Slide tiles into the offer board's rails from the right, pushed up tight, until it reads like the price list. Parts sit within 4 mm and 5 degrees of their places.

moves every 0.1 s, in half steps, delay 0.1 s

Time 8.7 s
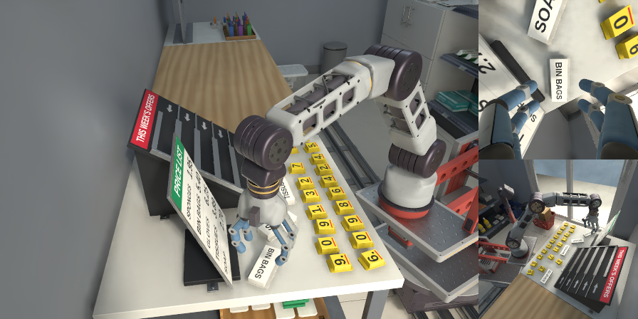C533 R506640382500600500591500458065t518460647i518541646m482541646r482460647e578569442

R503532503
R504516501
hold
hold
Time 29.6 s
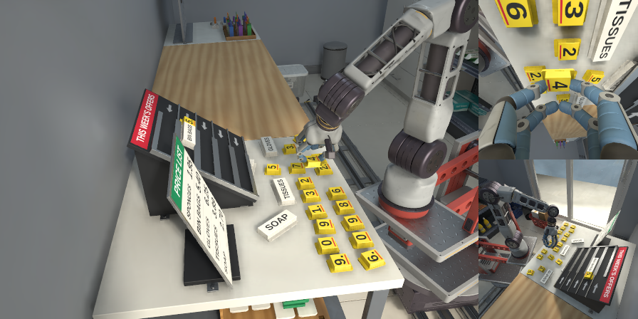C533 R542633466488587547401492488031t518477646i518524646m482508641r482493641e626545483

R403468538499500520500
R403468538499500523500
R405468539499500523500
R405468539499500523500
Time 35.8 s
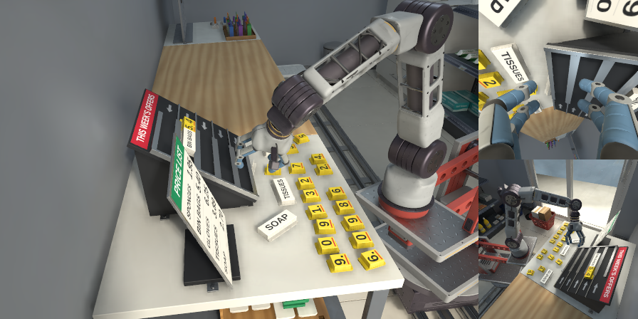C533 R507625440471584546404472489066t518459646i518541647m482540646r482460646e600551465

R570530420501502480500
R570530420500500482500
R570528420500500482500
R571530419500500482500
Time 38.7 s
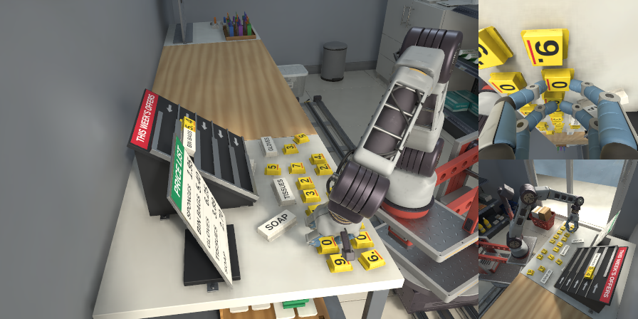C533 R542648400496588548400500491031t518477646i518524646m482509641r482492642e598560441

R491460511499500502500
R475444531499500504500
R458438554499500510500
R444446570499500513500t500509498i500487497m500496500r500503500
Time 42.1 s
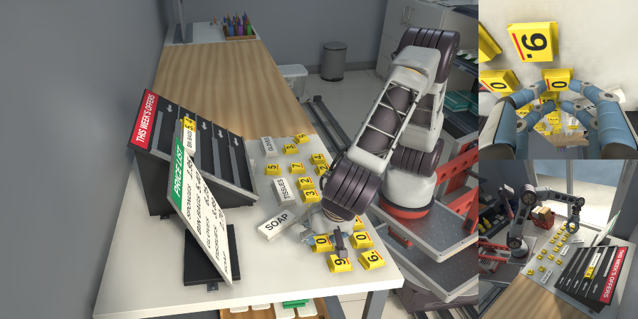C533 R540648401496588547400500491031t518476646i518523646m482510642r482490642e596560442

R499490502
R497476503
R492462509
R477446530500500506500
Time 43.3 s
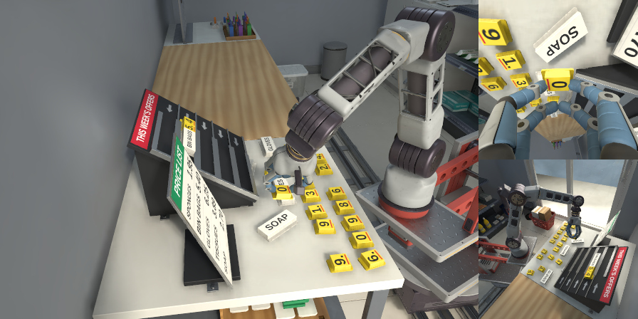C533 R518629428482587547402484491031t518477647i518523646m482507641r482492641e599553459

R436474582498500517500
R435474581500500518500
R436474582500500518500
R436474582500500518500
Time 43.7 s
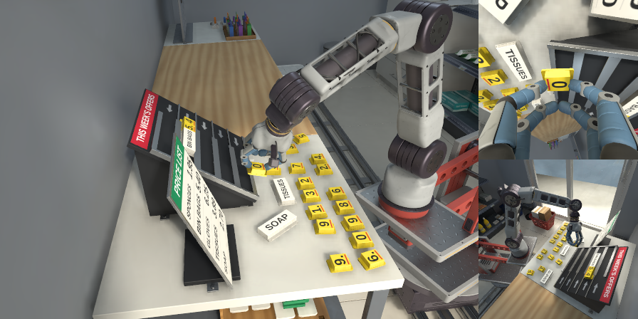C533 R504623446471584545404472491031t518477647i518523646m482507641r482492641e600551466

R436474582500500518500
R436474582498498517500
R436472582498498517500
R436472582498500517500
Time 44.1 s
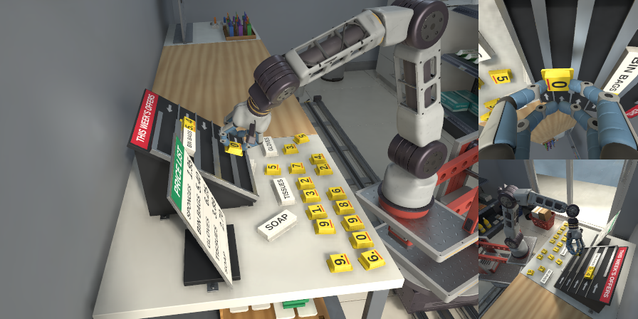C533 R490618463461581544408461491031t518477647i518523646m482507641r482492641e600550472

R436474582498500517500
R436474582500500516500
R435474581500500516500
R434478578499500513500
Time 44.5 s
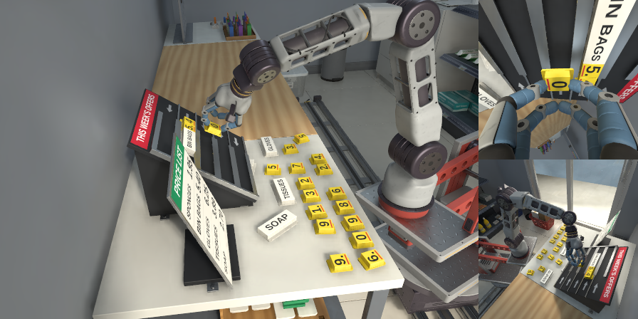C533 R477612480452576543413451492031t518477647i518523646m482507641r482492641e597550477

R436484574499498513500
R447496555
R461506535500500506500
R480506514
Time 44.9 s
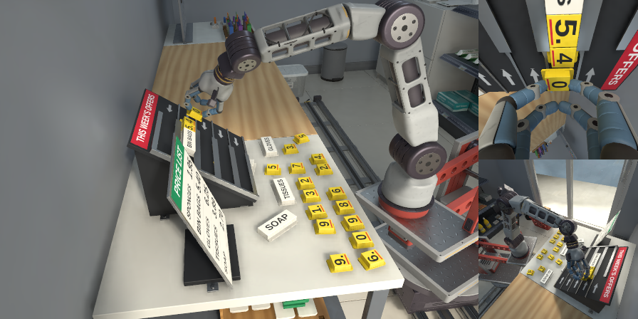C533 R463609495446573542418444492031t518477647i518523646m482507641r482492641e591553480

R493502505
hold
hold
hold
hold
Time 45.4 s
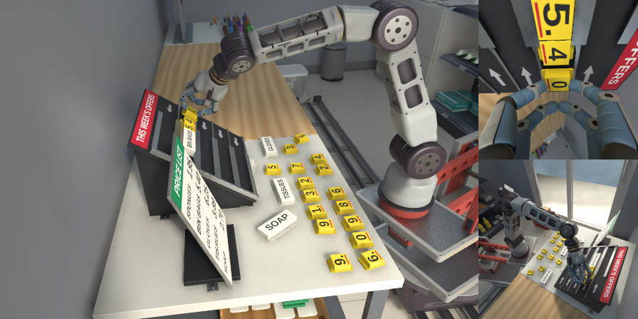C533 R461609497445572543418443492031t518477647i518523646m482507641r482492641e588553481

R501500498
R500500497
hold
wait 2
R494512500
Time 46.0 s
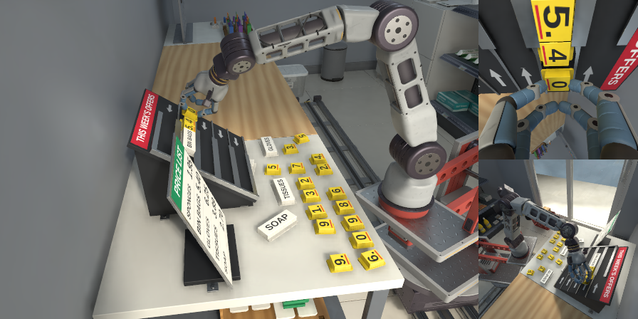C533 R461609497445572543418443492031t518477647i518523646m482507641r482492641e588553481

R487520499
R486520498
R493512496
R498508493500498500500
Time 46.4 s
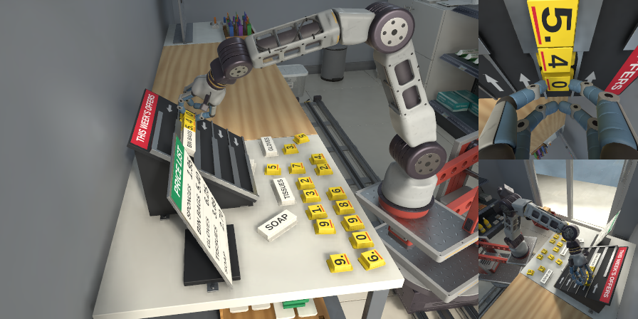C533 R459613497445572543418443492031t518477647i518523646m482507641r482492641e586554480

R502504489
R501502477
R502502467
R504502461
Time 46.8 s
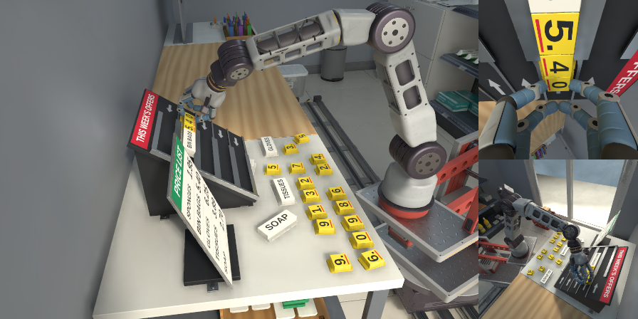C533 R459613493445572542418443491031t518477647i518523646m482507641r482492641e586554480

R503502463
R501502477
hold
hold
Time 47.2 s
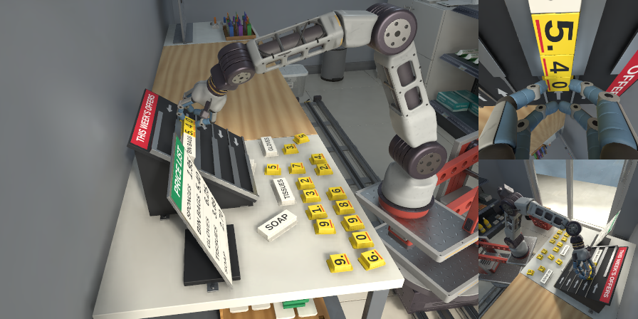C533 R460613487445572542418443491031t518477647i518523646m482507641r482492641e586555477

hold
R500502497t500507498i500491498r500501500
R501502493t500499500i500499500m500499500r500501500
Ri500501500m500501500r500499500
Rt500499500
R500500500t500499500m500502500r500498500
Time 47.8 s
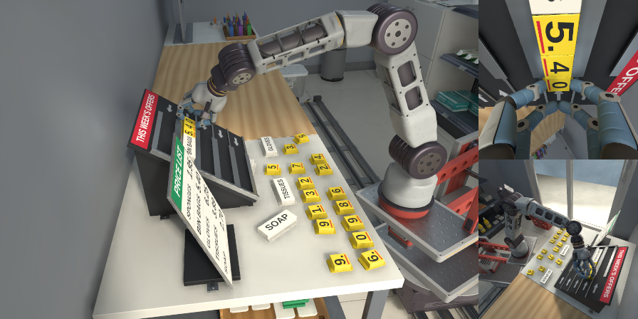C533 R460613486445572542418443491034t518476647i518525647m482507642r482492642e586555477

R502498504i500501500m500502500r500498500
R499498520t500495500i500504500m500506501r500494501
R497498537t500494500i500507500m500515503r500485503
R505506536t501496500m500517504r500484504
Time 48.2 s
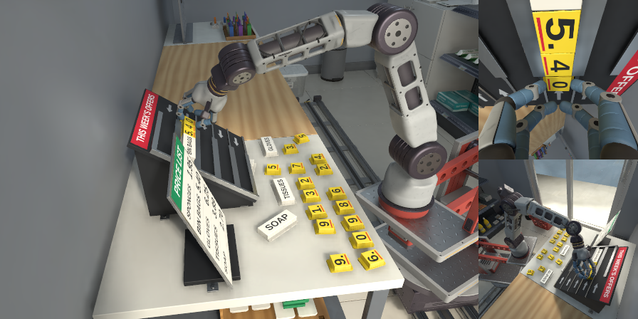C533 R460613488445572542418443491037t518474647i518527647m482510642r482489642e587554478

R519514527t501499500i500502500m500514504r500487504
R528520511i500499500m500509502r500492502
R528520498t500501500i500498500
R520514483i500498500r500497500
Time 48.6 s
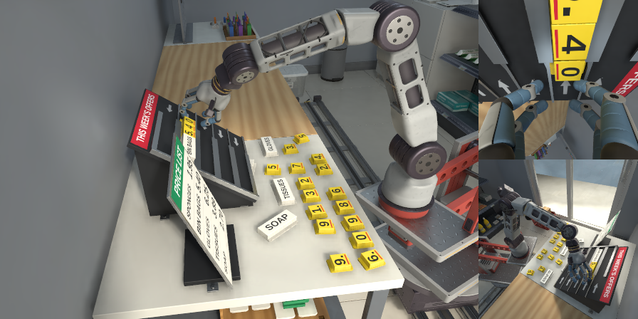C533 R463615494445572542418443491046t518470647i518532647m482527646r482473646e589553480

R509506471
R503500466
R502500470
R503500476
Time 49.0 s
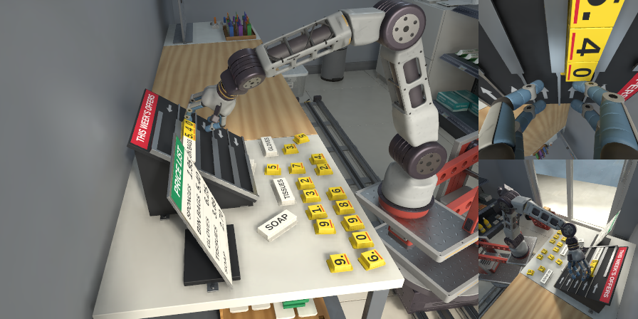C533 R465617489445572542418443491044t518470647i518530647m482529646r482471646e591552478

R502500483
hold
hold
R500498500t500499499i500500499m500502500r500498500
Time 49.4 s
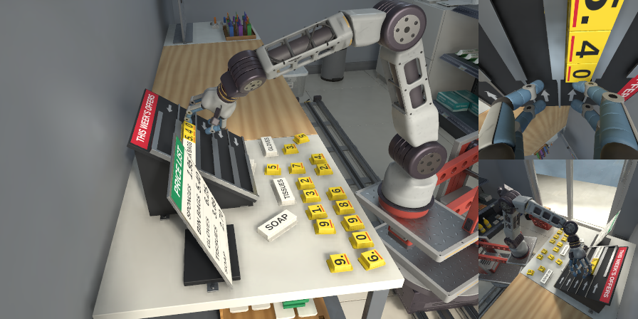C533 R466617486445572543418443492044t518470647i518530647m482529646r482471646e591553477

R503496505t500495499i500504499m500506500r500495500
R516488509498498499500t500492500i500509499m500509500r500492500
R534484513498498496500t500491500i500513499m500510500r500491500
R560494526493498486500i500508500r500493500
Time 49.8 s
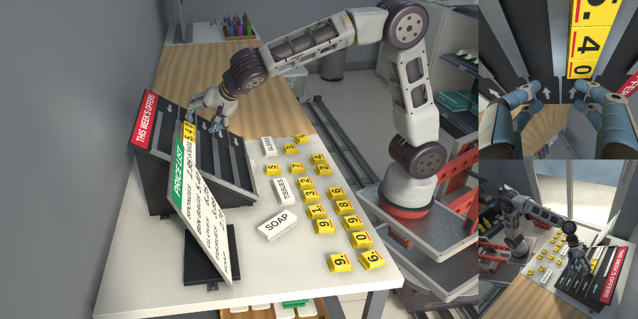C533 R468615487445573542418443491055t518465646i518535646m482535646r482465646e593552478

R578516539488496477500
R584534547482494469500i500500501
R581548550478492465500
R579552550478490462500
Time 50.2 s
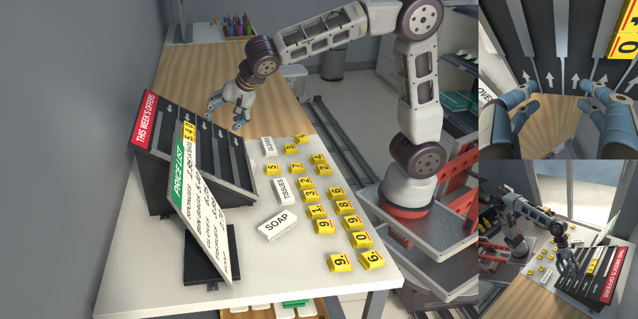C533 R484620495458585533410458493065t518460646i518541646m482540646r482460646e602549482

R580552548478490462500
R578554547476490461500
R577554549475490462500
R576558547476490466500
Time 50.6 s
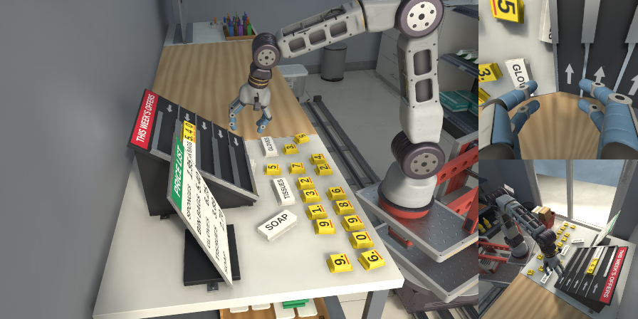C533 R502632504481597514402482491065t518460646i518541647m482540646r482460646e605548487

R570558545480492472500
R552554532486494480500
R531542519492498488500
R515524508
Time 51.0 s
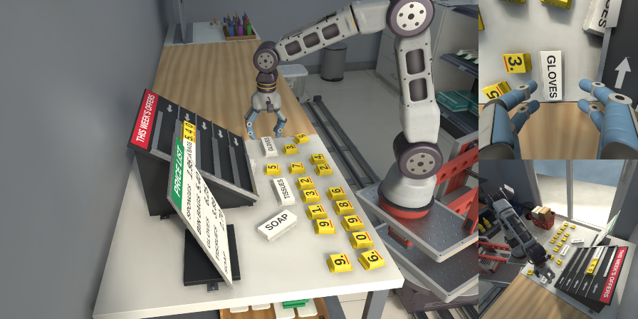C533 R515643512498600501401498487065t518460646i518541647m482540646r482460646e603548491

R505508504500500497500
hold
hold
R500514500t500502500i500498500m500498500r500502500
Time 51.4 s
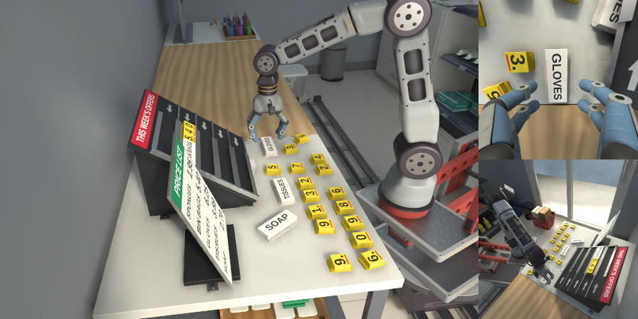C533 R516645513500600500401500487065t518460646i518541647m482540646r482460646e602549492

R502528501t500505500i500495500m500495500r500505500
R502530501t500508500i500492500m500491500r500509500
R500518500t500510500i500489500m500489500r500511500
Rt500511500i500488500m500488500r500512500
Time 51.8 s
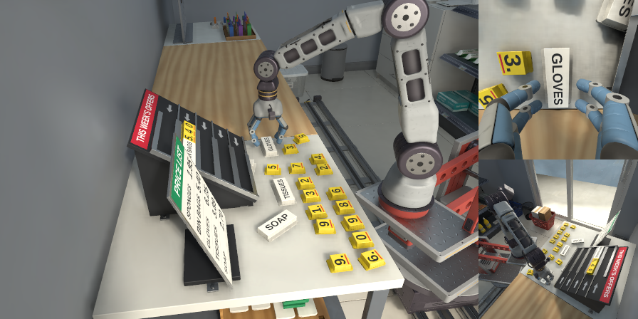C533 R517650513500600500401500487053t518466646i518535647m482534646r482466647e601549492

R500502500t500511500i500488500m500488500r500512500
Rt500511500i500488500m500489500r500511500
Rt500502500i500495499m500496499r500504499
Rt500505498i500490497m500490497r500510497
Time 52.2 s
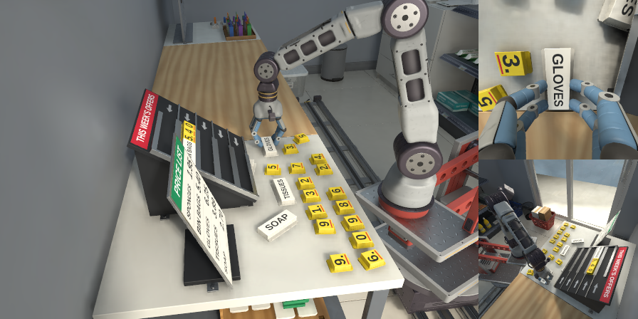C533 R517650513500600500401500487033t518477647i518525648m482525647r482476647e601549492

Rt500510496i500483493m500484494r500516494
Rt500511496i500484494
R500496500
R498490499
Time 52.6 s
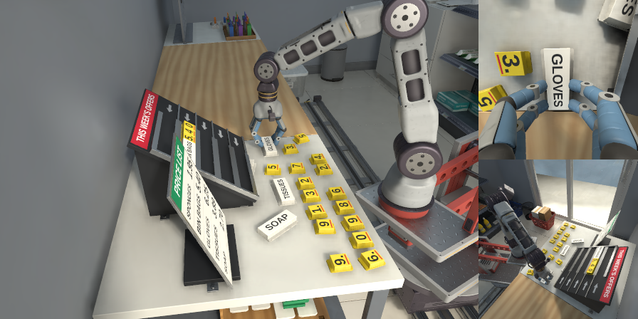C533 R517651513500600500401500487031t518477646i518523646m482523646r482476646e601549493

R496474499500500503500
R489456498500500506500
R467436495498500517500
R441424491498500527500
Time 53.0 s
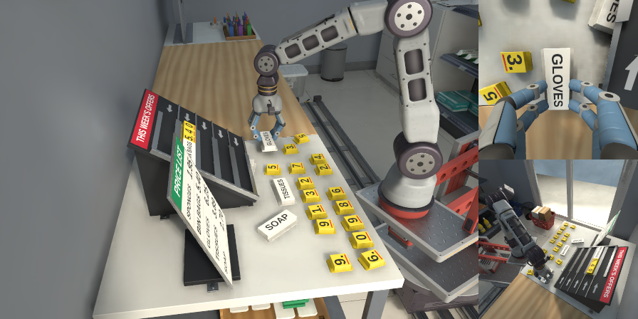C533 R515644512497600500401497488031t518477646i518523646m482523646r482477646e603549492

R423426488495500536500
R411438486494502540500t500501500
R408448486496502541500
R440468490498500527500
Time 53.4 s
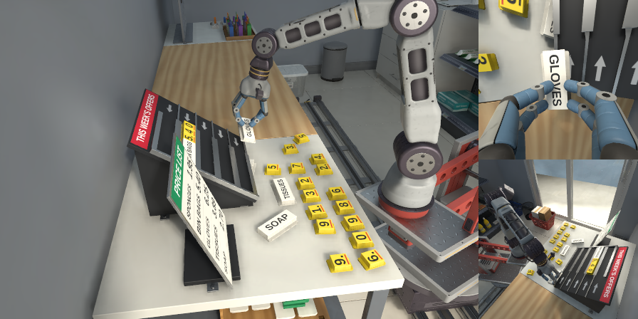C533 R497629510471596497405471489015t518486643i518517644m482522645r482475646e605548491

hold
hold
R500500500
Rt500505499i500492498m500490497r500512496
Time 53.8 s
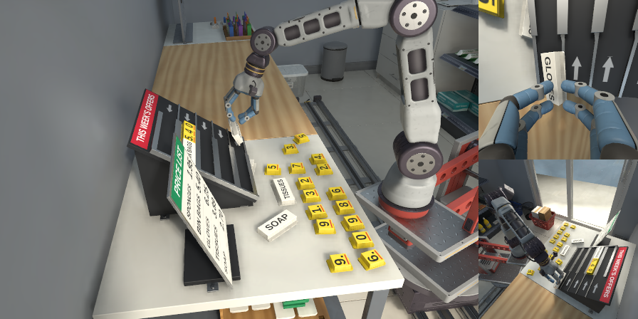C533 R492626509464593496408464489011t518486644i518512643m482515643r482484644e605548491

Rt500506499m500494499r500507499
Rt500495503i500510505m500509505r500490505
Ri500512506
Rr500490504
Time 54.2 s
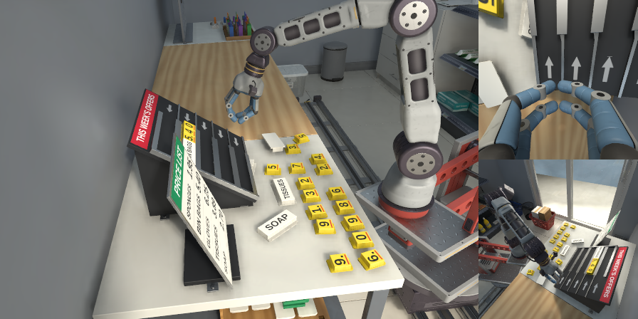C533 R492626509464593496408463489008t518486645i518511644m482511644r482489644e605548491

hold
Rt500498501i500503501m500503501r500497501
R500500500497504500500t500495500i500506500m500506500r500494500
R500500500494510500500t500492500i500509500m500509500r500491500
R503500500492522501500t500490500i500511500m500511500r500490500
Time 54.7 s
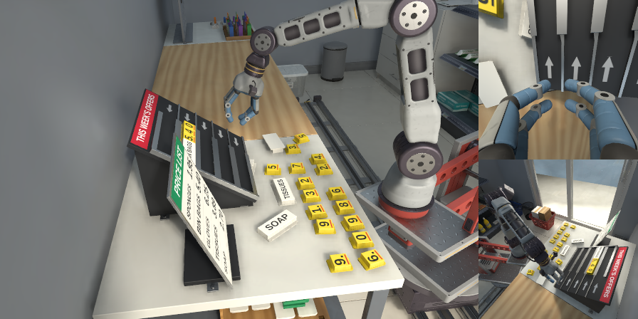C533 R492626509464593496408463490023t518480647i518519647m482519647r482481647e605548491

R504500501486534501500t500489500i500511500m500511500r500489500
R507498501479546503500t500489500i500511500m500511500r500489500
R511500502473556503500t500489500i500512500m500512500r500488500
R517498502468568504500t500489500i500512500m500512500r500488500
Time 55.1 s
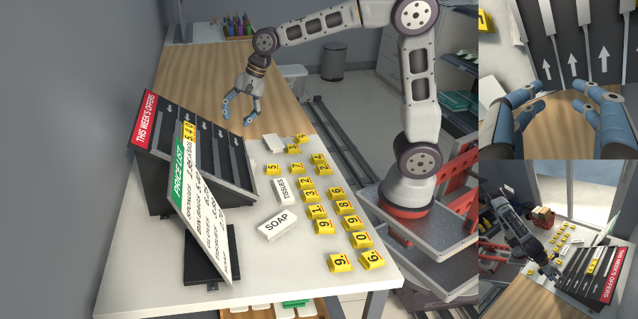C533 R492626509462592495408463515049t518467647i518532647m482532646r482468647e606548491

R519498503462578504500t500489500i500512500m500512500r500488500
R521498503458582503500t500489500i500512500m500512500r500488500
R524500503456582502500t500489500i500512500m500512500r500488500
R526498504455580500500t500489500i500512500m500512500r500488500
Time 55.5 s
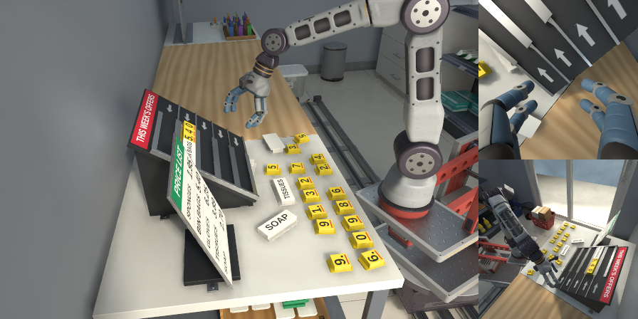C533 R496626509456590494433472568077t518453647i518546647m482546647r482454647e612546490

R526498504453580502500t500489500i500511500m500512500r500488500
R527498502453580502500t500489500i500511500m500511500r500488500
R529498504452580500500t500490500i500510500m500510500r500490500
R529498504450578499500t500492499i500507499
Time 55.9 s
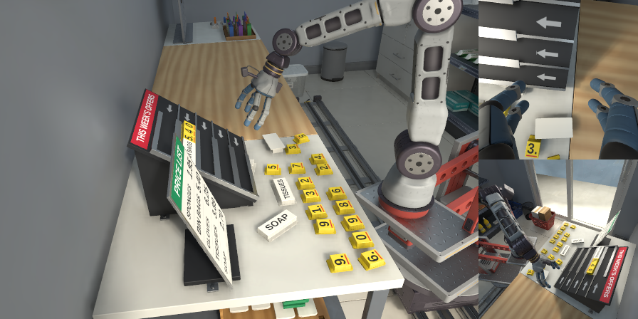C533 R501626510451587492484500599105t518439647i518560647m482561647r482439647e620545489

R531498504448578499500t500496500
R531498504448578499500t500499500
R531498504446576498500
R533500505446574498500t500501500
